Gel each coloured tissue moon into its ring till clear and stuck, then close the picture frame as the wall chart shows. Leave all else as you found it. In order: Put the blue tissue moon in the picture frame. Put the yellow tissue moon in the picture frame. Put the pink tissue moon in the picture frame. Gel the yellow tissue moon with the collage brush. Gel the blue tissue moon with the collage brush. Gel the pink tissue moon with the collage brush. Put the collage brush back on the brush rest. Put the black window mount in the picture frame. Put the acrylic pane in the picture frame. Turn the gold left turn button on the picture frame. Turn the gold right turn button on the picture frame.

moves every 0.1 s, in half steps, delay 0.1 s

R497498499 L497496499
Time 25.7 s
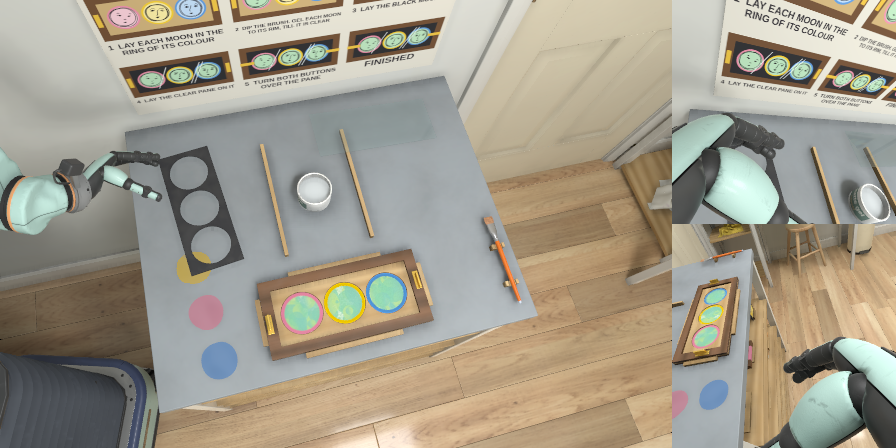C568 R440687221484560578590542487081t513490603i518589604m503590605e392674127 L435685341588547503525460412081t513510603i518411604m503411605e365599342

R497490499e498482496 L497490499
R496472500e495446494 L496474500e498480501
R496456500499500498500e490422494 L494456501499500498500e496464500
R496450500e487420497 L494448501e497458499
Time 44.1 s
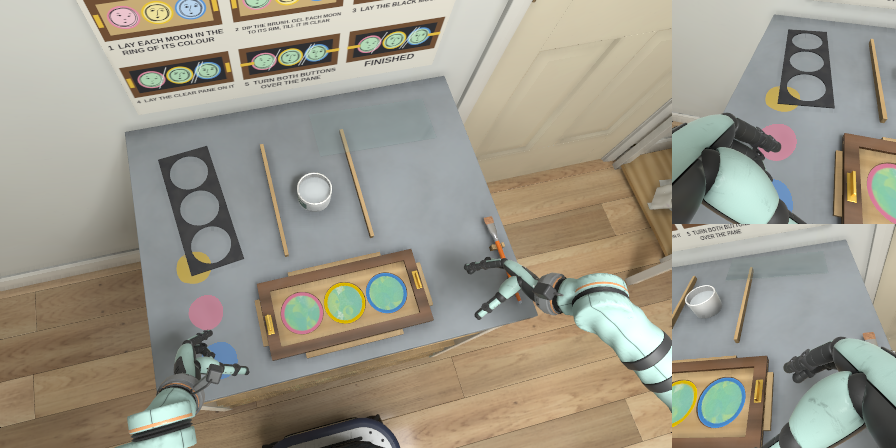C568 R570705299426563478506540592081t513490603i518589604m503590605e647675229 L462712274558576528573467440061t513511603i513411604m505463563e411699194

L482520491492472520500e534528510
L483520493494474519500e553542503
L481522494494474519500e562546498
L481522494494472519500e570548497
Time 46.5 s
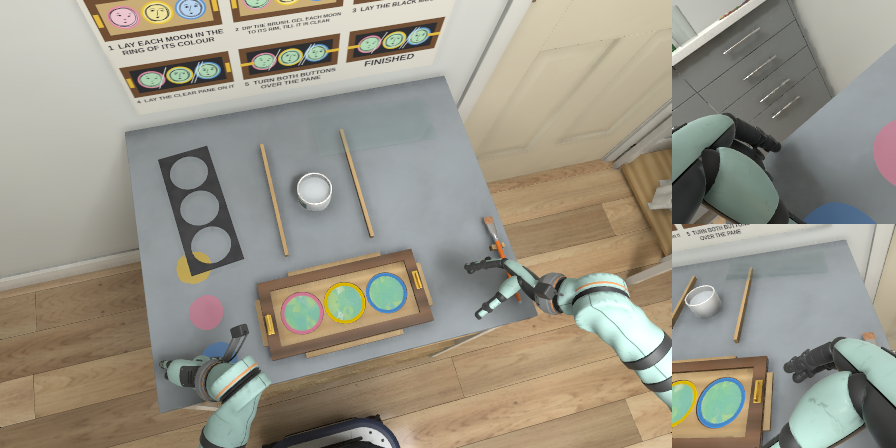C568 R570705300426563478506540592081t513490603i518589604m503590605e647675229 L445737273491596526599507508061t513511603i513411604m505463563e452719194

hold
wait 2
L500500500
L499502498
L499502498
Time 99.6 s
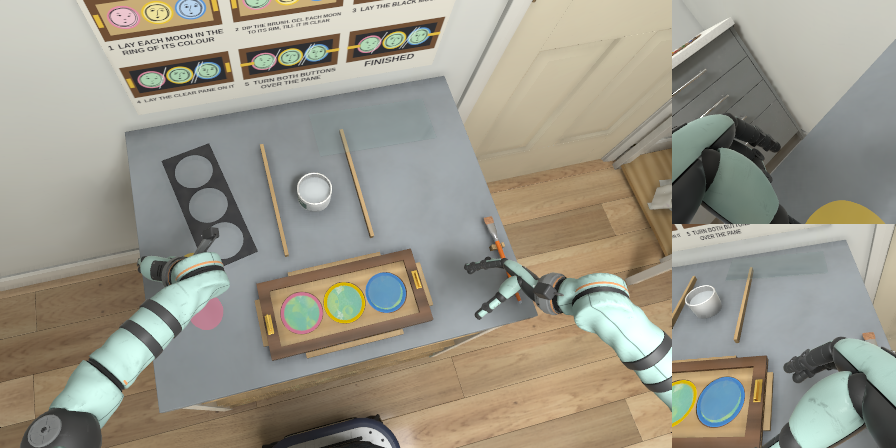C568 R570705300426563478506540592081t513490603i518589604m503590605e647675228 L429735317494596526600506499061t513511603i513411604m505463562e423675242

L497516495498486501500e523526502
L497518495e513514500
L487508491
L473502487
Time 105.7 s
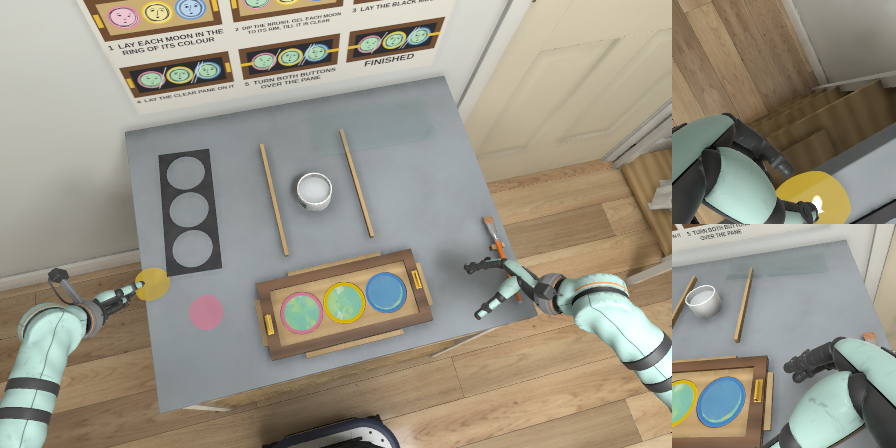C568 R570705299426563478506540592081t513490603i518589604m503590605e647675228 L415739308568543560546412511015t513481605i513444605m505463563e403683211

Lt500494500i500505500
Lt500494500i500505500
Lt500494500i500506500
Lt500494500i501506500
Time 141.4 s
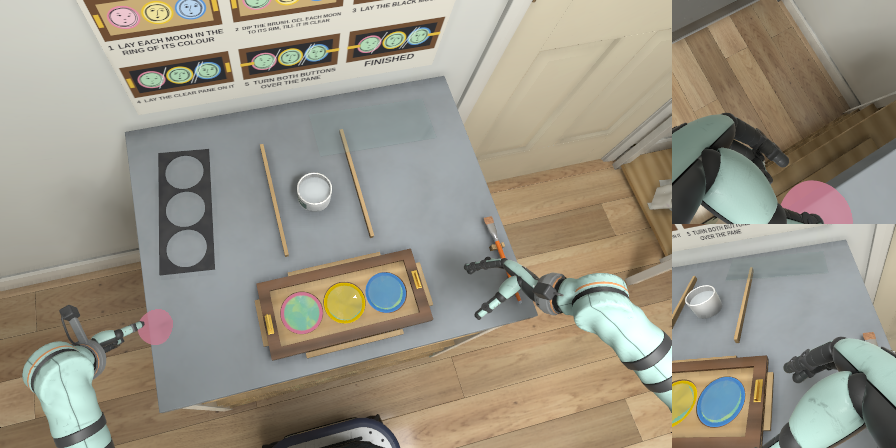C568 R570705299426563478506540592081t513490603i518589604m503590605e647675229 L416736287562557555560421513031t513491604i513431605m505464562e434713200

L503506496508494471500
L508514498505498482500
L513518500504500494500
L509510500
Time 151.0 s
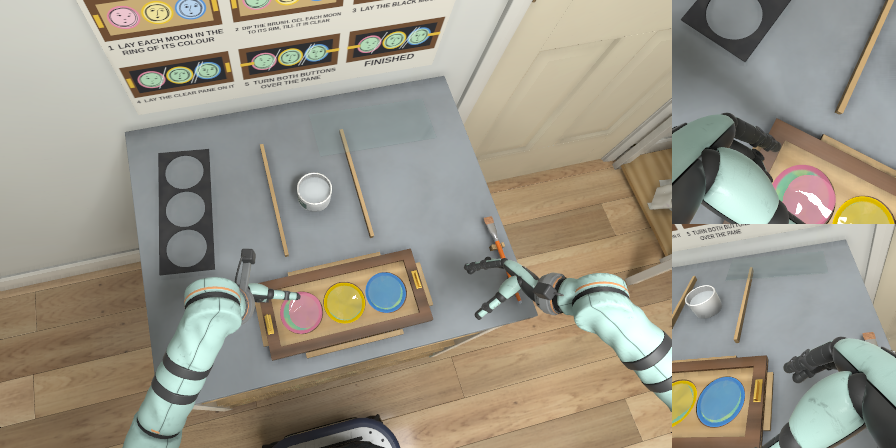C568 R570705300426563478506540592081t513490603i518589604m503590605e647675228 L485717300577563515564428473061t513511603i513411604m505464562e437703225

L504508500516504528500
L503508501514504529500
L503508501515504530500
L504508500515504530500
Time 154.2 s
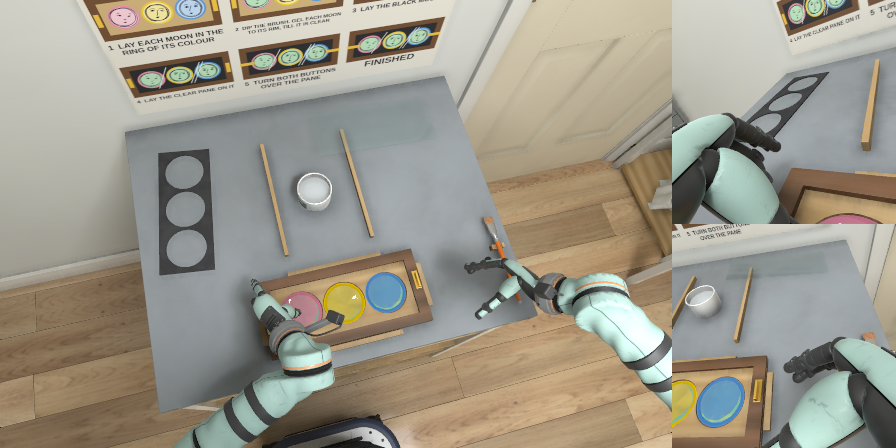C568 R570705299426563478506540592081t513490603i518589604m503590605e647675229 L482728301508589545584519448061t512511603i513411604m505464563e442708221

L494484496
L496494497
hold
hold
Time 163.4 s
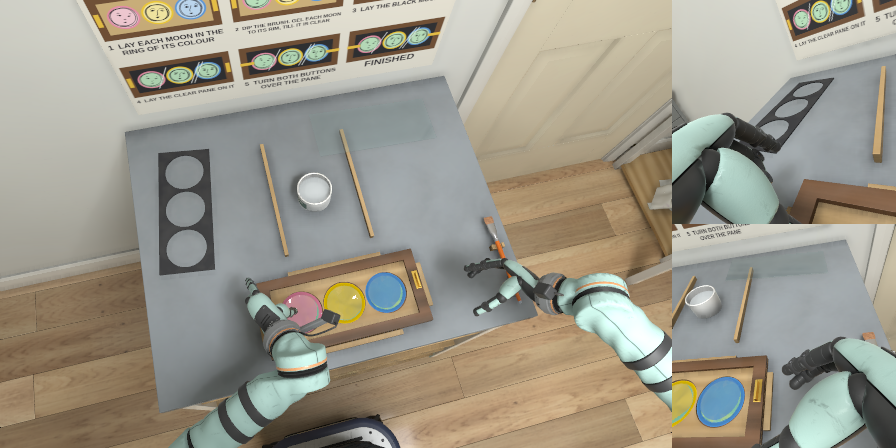C568 R570705300426563478506540592069t513499605i518584606m503577605e647675229 L481725301508589545584519448061t513511603i513411604m505464563e442708221

Ri500480500m500481496
Ri499480497m501482494
Ri498480496m501484493
Ri498482494m501485493
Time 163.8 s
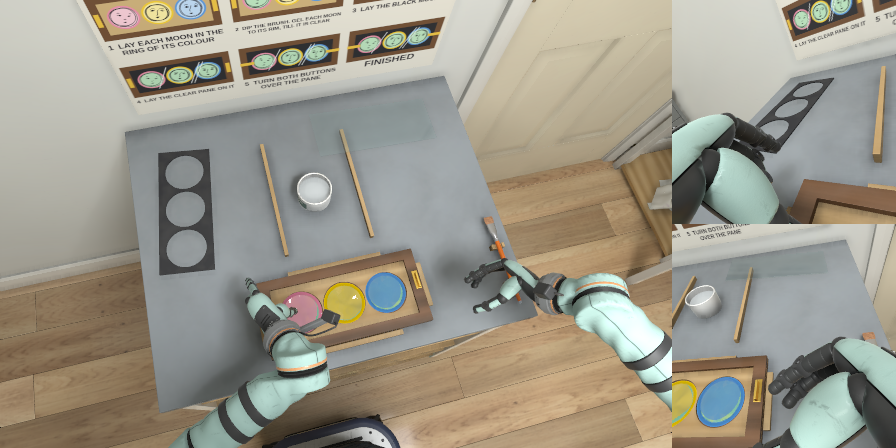C568 R570705300426563478506540592041t513502604i519556607m503554602e647675229 L481725301508589545584519448061t513511603i513411604m505464563e442708221

Ri499486494m500487494
Ri499491495m500489495
Ri499495495
Ri499496496
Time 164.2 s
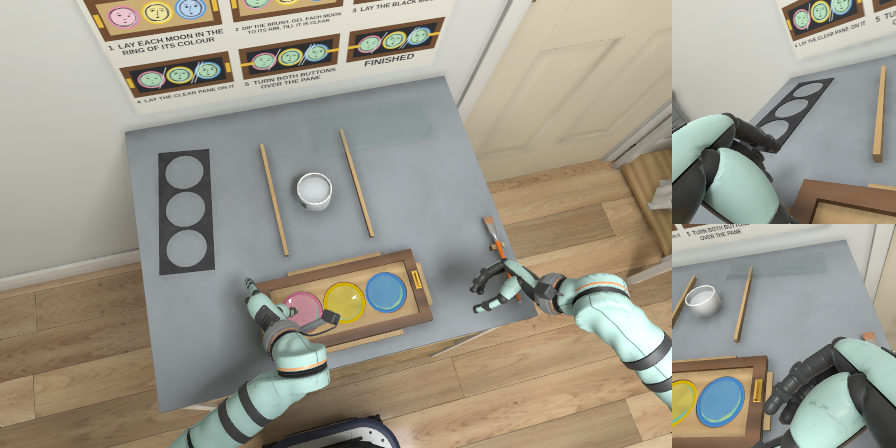C568 R570705300426563478506540592022t513502604i517536599m504536593e647675229 L481725301508589545584519448061t513511603i513411604m505464563e442708221

Ri500497496
Ri500498497
hold
R500498500504496498500 L498494496
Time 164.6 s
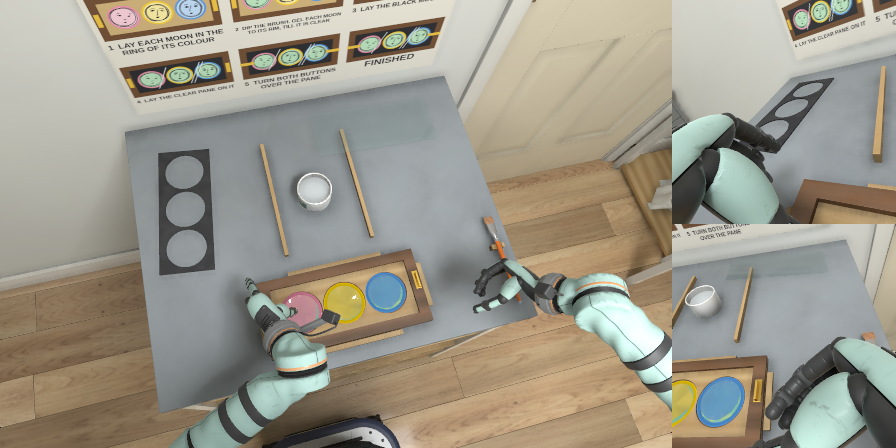C568 R570705300426563478506540592019t513502604i517532594m504534592e647675229 L481725301508589545584519448061t513511603i513411604m505464563e442708221

R504502504507488496500 L494490492
R507504510509478496500 L488484486
R508506512513472494500 L482480482
R509508513514470493500 L478476478501502497500
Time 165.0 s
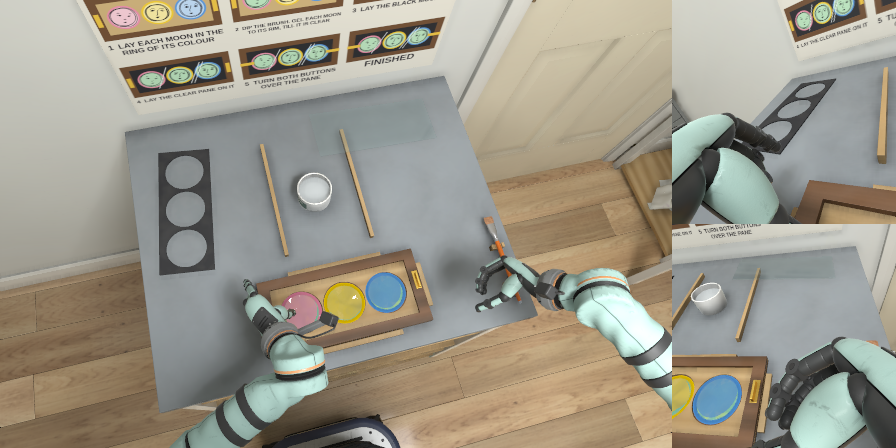C568 R571706301429566474498536593018t513502604i516532594m504534592e646676230 L480724299508589545584519448061t513511603i513411604m505464563e441708220

R509508513514468493500 L474474470500504496500
R509508513514468493500 L471476470498506492500e464496478
R509508513514470493500 L474482470496510488500
R508508512513470494500 L476486474496512488500
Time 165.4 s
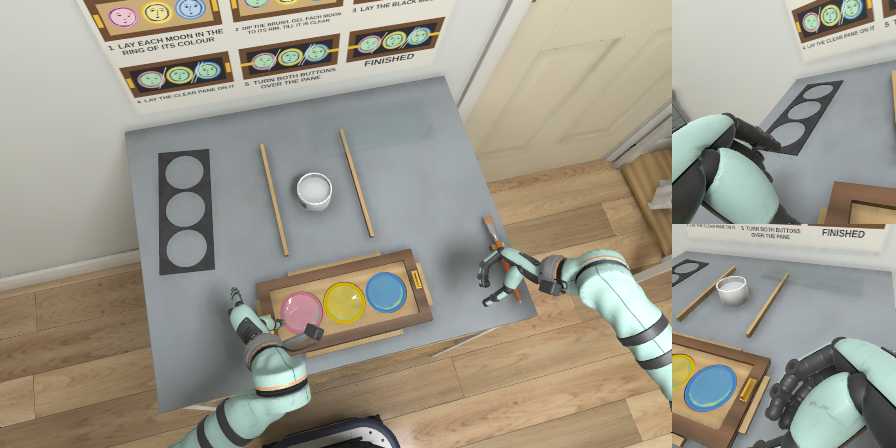C568 R574709304440572465477526594018t513502604i516532594m504534592e644678234 L475719294513589545583515446061t513511603i513411604m505464563e435708215

R510510511514468493500 L479492475497512486500
R511510513514468493500e482514522 L480494478497512486500
R509508513514470493500e481512525 L482494478496514487500
R509508513513470491500e484508526 L481494480496514487500
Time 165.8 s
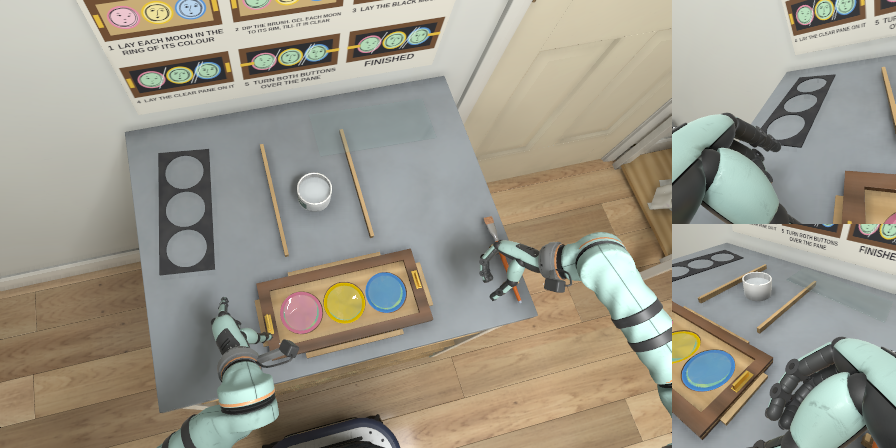C568 R577713308455580460453517587018t513502604i516532594m504534592e640681240 L470717288528587540577505437061t513511603i513411604m505463563e423705207

R510508511513468491500 L481496480496514484500
R510508511514468493500 L480496478496514484500
R508508512514470493500 L482494478497514486500
R508508512514470493500 L483496479497512486500e457468472
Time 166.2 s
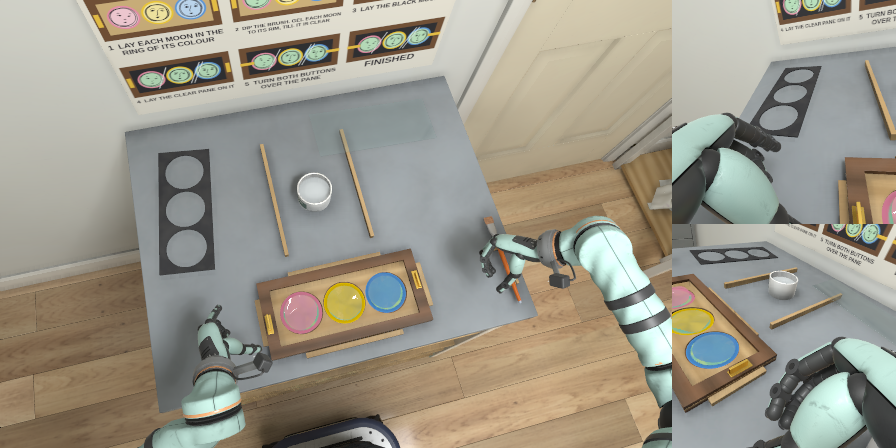C568 R580715310468585459436512576018t513502604i516532594m504534592e637682244 L467716284540585534571495430061t513511603i513411604m505463563e415701202

R510508511514468493500 L483494479497512486500e459466471
R510508511513468491500 L483496479496514487500
R510510511513470491500 L481496480496514487500
R510510511514470493500 L481496480496514484500
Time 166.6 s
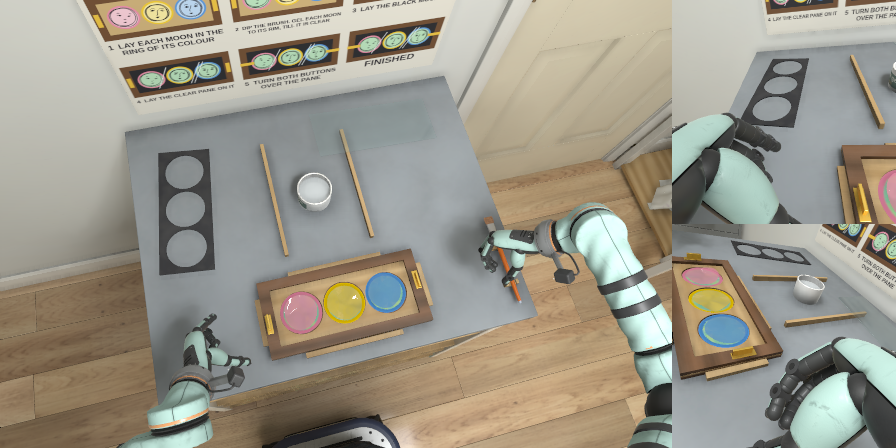C568 R582718313483591462420509559018t513502604i516532594m504534592e634682249 L464716280552581528562486423061t513511603i513411604m505463563e406694195

R510508511514470493500 L482496478496514484500
R510508511514468493500 L483494479497514486500
R510510511514468493500 L483494479497514486500
R510510511514470493500 L483496479496514487500
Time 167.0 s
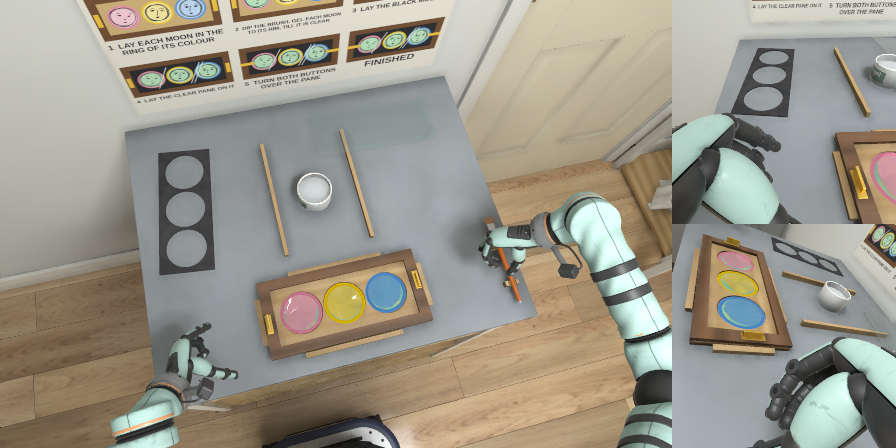C568 R585721317497596471407508536018t513502604i516532594m504534592e629682254 L460715275565574518550477417061t513511603i513411604m505463563e398685186

R510508511514470493500 L483496479496514487500
R509508509513468491500 L483496479496512484500
R511510508513468491500 L483496479497512486500
R512510510514470493500 L483496479497514486500
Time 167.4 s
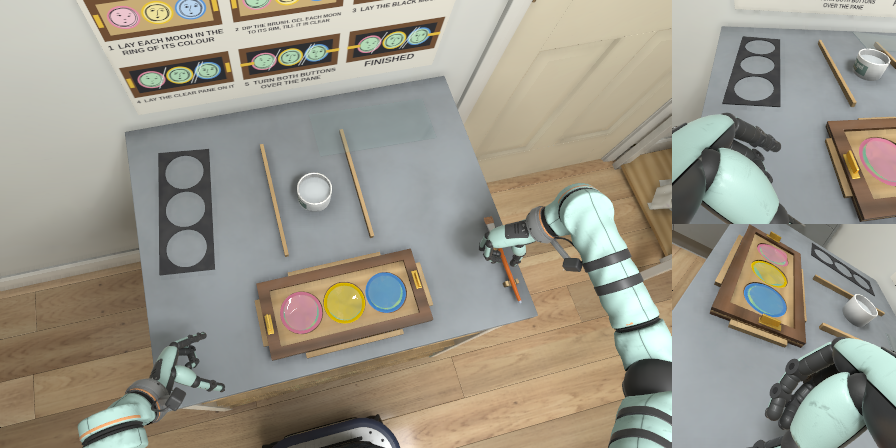C568 R588724320509598482402511514018t513502604i516532594m504534592e626683258 L456714270574567509539469413061t513511603i513411604m505463563e394677181

R510508511514470493500 L484496481497514486500
R512510510514468493500 L486496480496514487500
R512510510514468493500 L486496480496512487500
R511508508513472494500 L488496484496510488500
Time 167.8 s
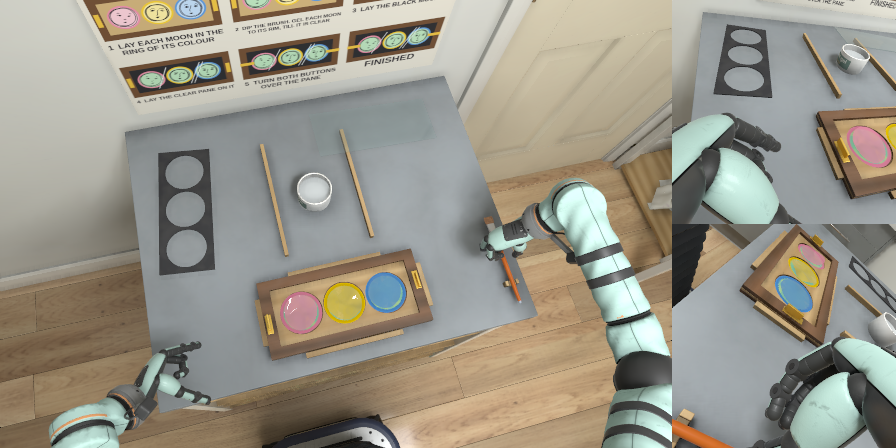C568 R591727323516599496402516491018t513502604i516532594m504534592e624683260 L453714266581559499526463411061t513511603i513411604m505463563e392670178

R509506504511478495500 L490496489498508492500
R506504504506484495500 L495496494500504496500
Re490506503 L500496496501502497500
R502498499502500499500 L501498497
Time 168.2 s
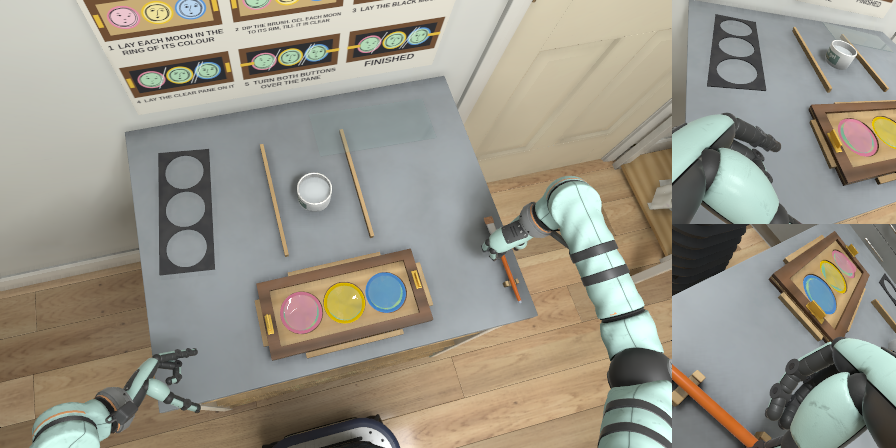C568 R593729325520598504405520478018t513502604i516532594m504534592e623683261 L451713264584554495520461410061t513511603i513411604m505463563e391669177

hold
hold
hold
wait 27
R500510496t500499500
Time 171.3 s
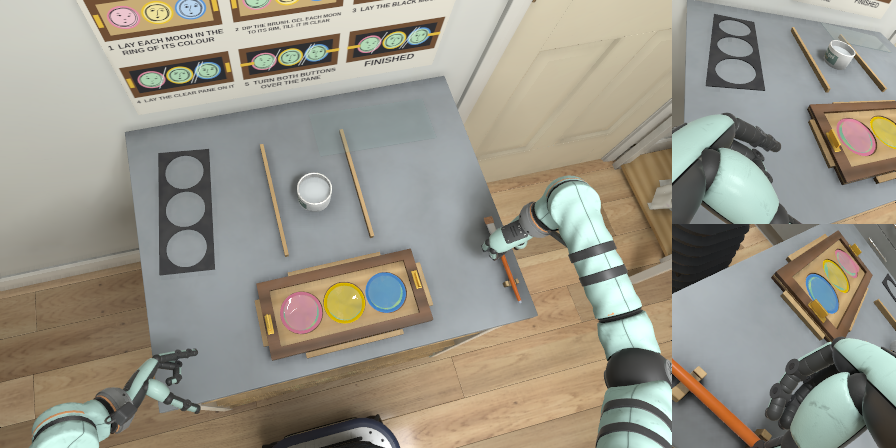C568 R593729325520598505405521478018t513502604i516532594m504534592e622684260 L451713264584554495519461410061t513511603i513411604m505463563e391669177

R500524496
R498528496
R499526498
R501524497
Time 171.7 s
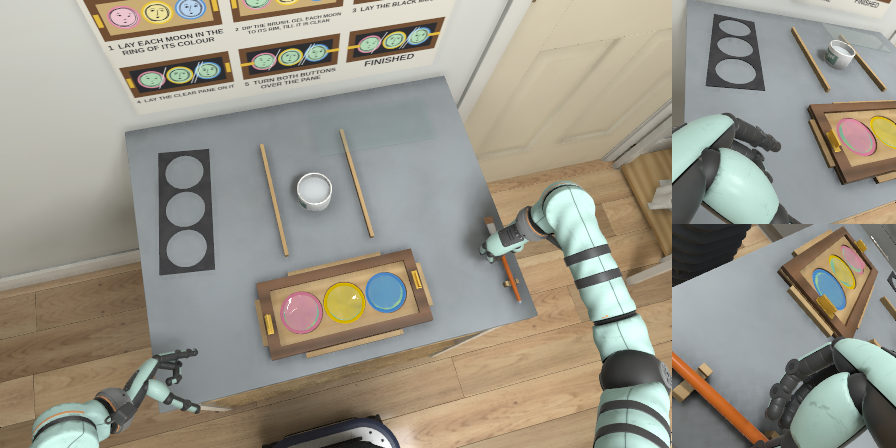C568 R592734325520598505405521478019t513501604i516532594m504534592e620687260 L451713264584554495519461410061t513511603i513411604m505463563e391669177

R502520499
R506510499
R509502500
hold
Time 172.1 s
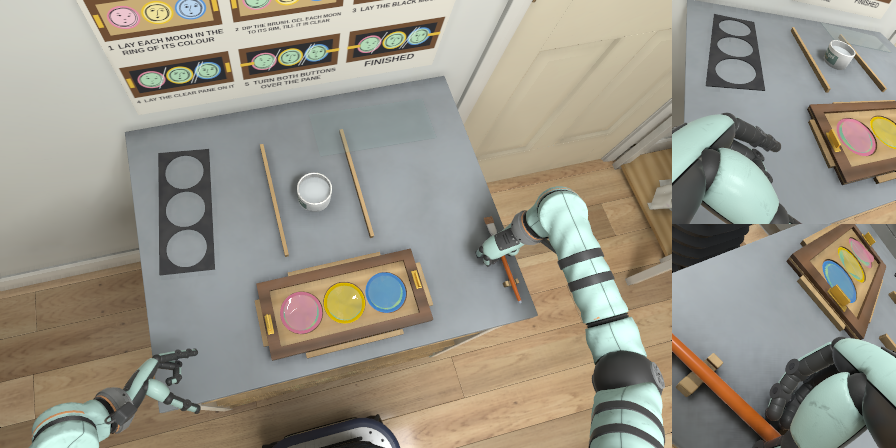C568 R593739325520598505405521478019t513501604i516532594m504534592e619688260 L451713264584554495519461410061t513511603i513411604m505463563e391669177

hold
hold
hold
hold
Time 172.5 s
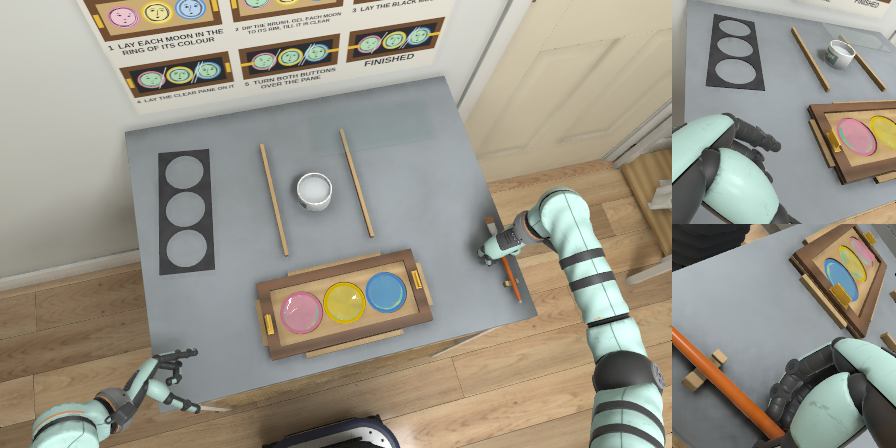C568 R594739325520598505405521478019t513501604i516532594m504534592e619688260 L451713264584554495519461410061t513511603i513411604m505463563e391669177

hold
Rt499513500
Rt496510501
Rt497508501
Rt499506501
Rt500508500
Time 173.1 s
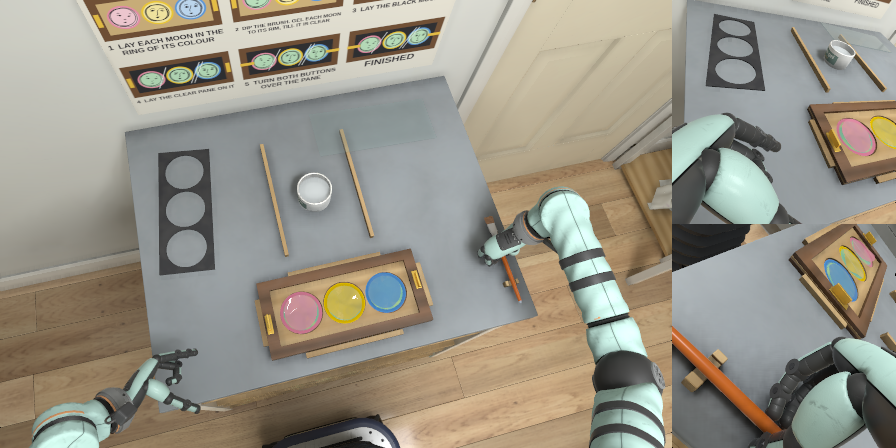C568 R594739325520598505405521478009t510512606i516532594m504534592e619688260 L451713264584554495519461410061t513511603i513411604m505463563e391669177

Rt501509500
Rt501509500
Rt501509500i500499500
Rt501510499i499498499m500499499
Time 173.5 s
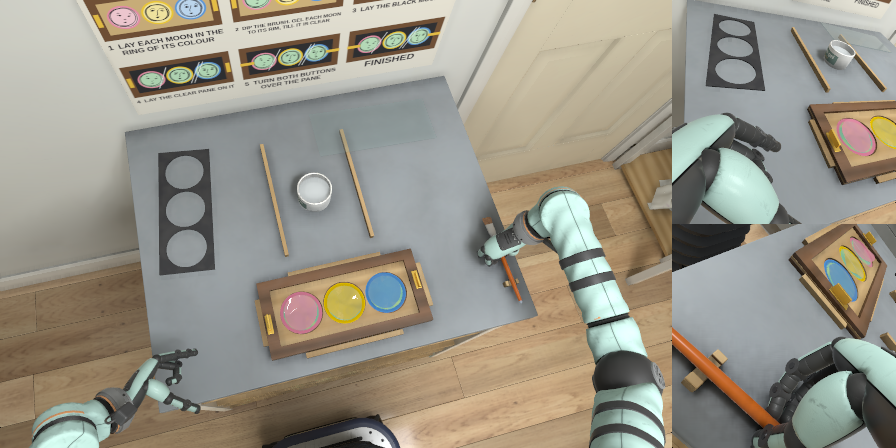C568 R594739325520598505405521478004t510517606i517533594m504534593e619688260 L451713264584554495519461410061t513511603i513411604m505463563e391669177

Rt501513498i499497498m500498498
Rt501514498i499496498m500497497
Rt501514497i499495497m501495496
Rt501515497
hold
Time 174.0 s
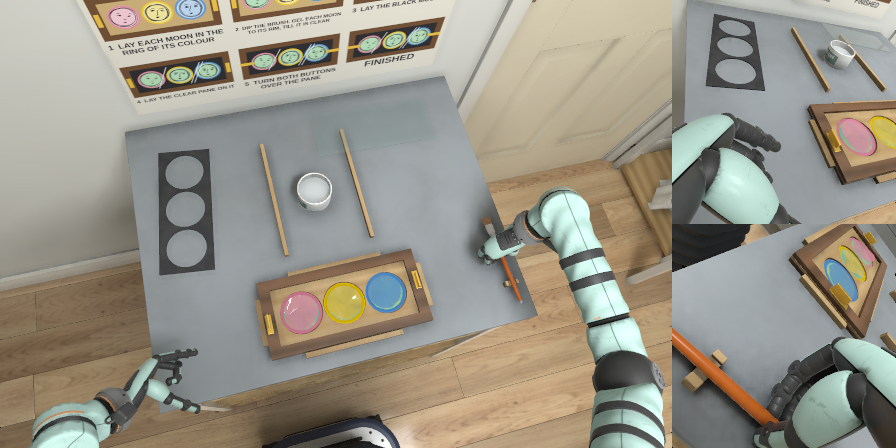C568 R594739325520598505405521478002t511519606i517533595m504535593e619688260 L451713264584554495519461410061t513511603i513411604m505463563e391669177

hold
hold
R502480499
R500464500
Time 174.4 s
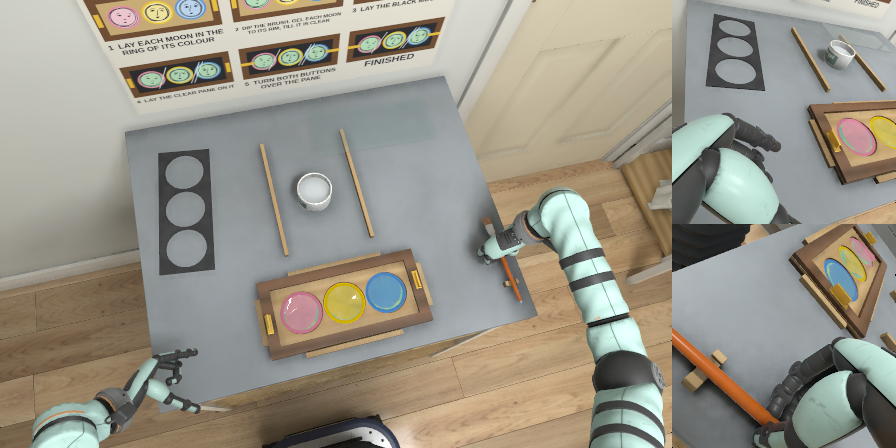C568 R594738325520598505405521478002t511519606i517533595m504535593e620687260 L451713264584554495519461410061t513511603i513411604m505463563e391669177

R496454500496502502500
R491452500492508502500
R482458504487516504500
R475468508481522507500
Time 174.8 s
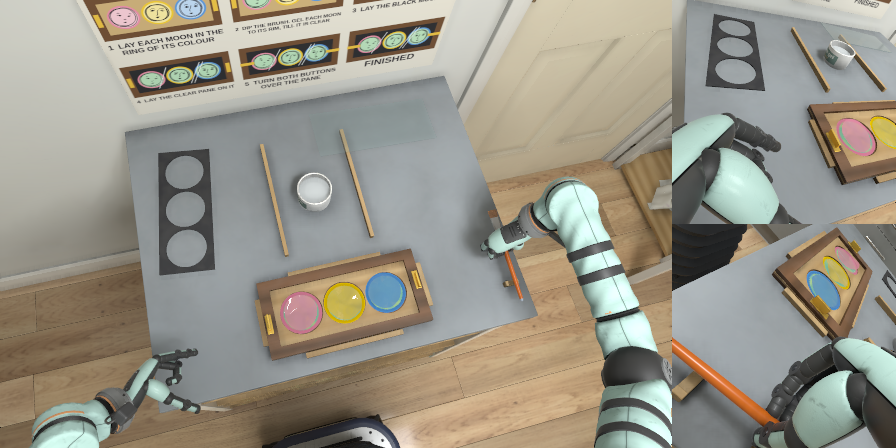C568 R592729325519598500404519481002t511519606i517533595m504534593e621683263 L451713264584554495519461410061t513511603i513411604m505463563e391669177

R470476508479524506500
R470480508479524506500
R472482507481524507500
R472482507481524507500
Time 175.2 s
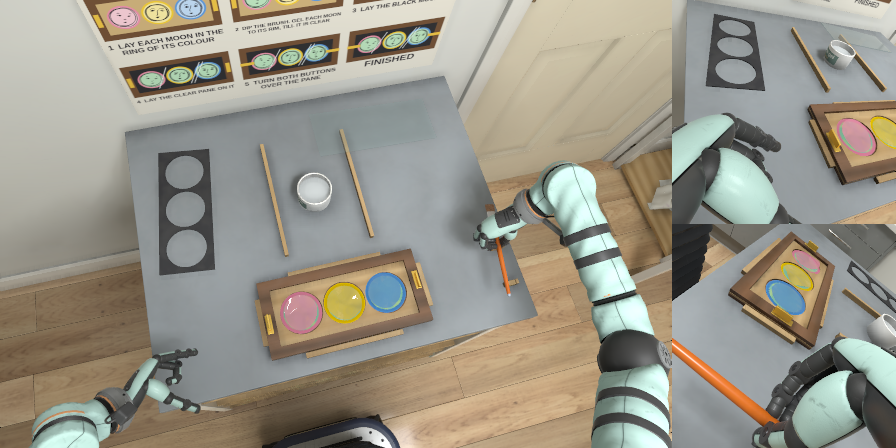C568 R586725327514598483401513495002t511519606i517533595m504534593e618680267 L451713264584554495519461410061t513511603i513411604m505463563e391669177

R472480507480524505500
R472480507480524505500
R472482507479524508500
R472482507479524508500
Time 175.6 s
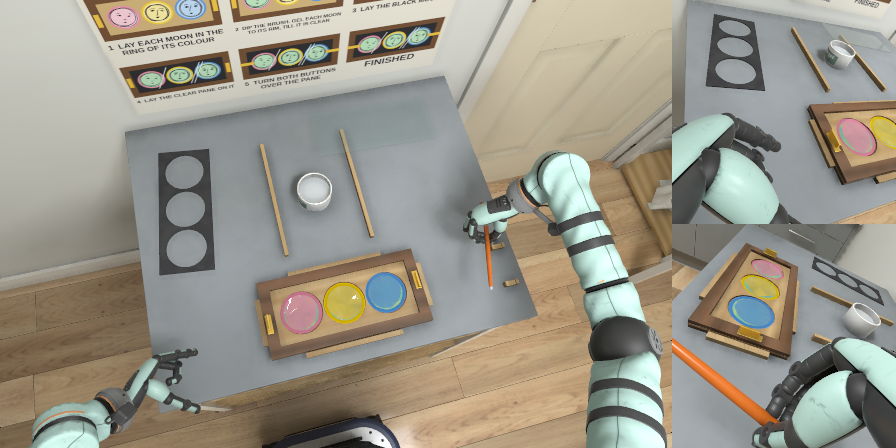C568 R579720328503593464401509514002t511519606i517533595m504534593e613677272 L451713264584554495519461410061t513511603i513411604m505463563e391669177

R472482507480524505500
R471482505480524505500
R471482505481524507500
R474482506481526507500
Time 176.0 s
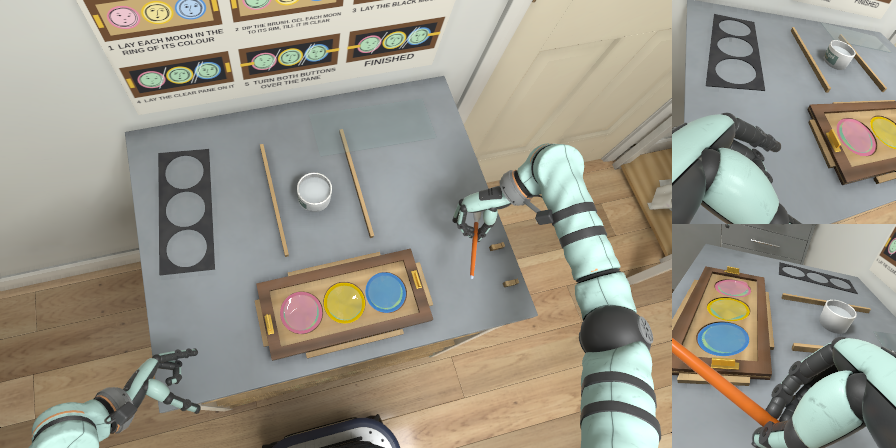C568 R573717330492587452405507529002t511519606i517533595m504534593e610676275 L451713264584554495519461410061t513511603i513411604m505463563e391669177

R474482506480524505500
R473484504479524506500
R473484504479524508500
R473482504481524507500
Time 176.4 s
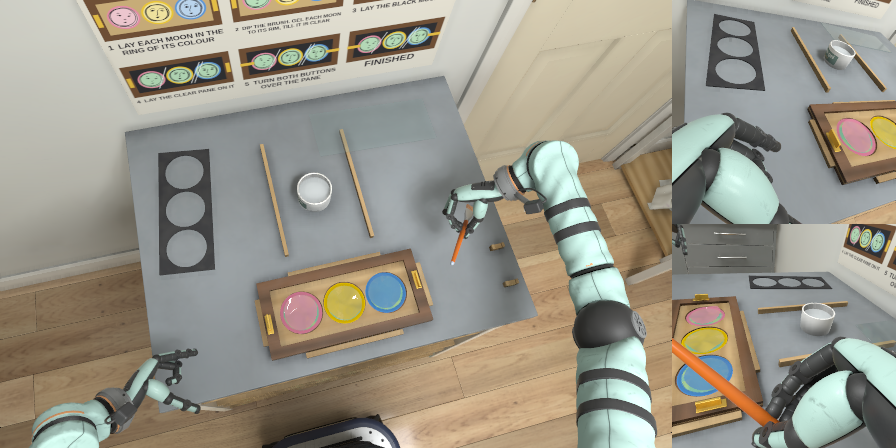C568 R565713331476577440412509547002t511519606i517533595m504534593e607675276 L451713264584554495519461410061t513511603i513411604m505463563e391669177

R479486504485520505500
R486490503488514504500
R493492499495508503500
hold
